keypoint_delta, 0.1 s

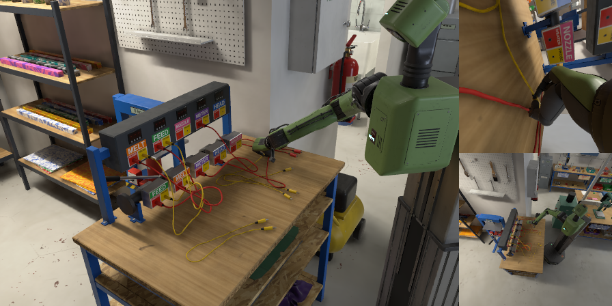R 132 827 1520, 27 78 56, -85 -7 52, 2, tips 18 34 107, 19 57 108, 7 45 63, -10 42 56. Base. Camera 855, -2 47 88, 100 3 0

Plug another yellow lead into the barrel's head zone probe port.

R497503507468499519472500507t502515492i503486492m500500500r500500500 B500500500
